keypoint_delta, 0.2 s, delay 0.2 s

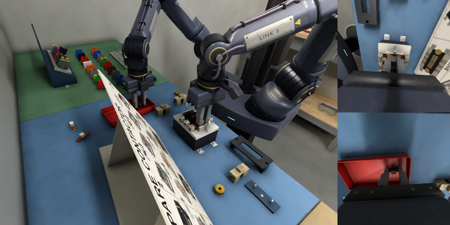R -96 453 641, 0 100 0, 78 0 63, 27. L 124 391 475, 0 100 0, -83 0 -55, 13. Camera 479, 3 61 79, 100 -5 0

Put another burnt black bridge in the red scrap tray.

R500500500500500500500500500 L500500499489500493512500509
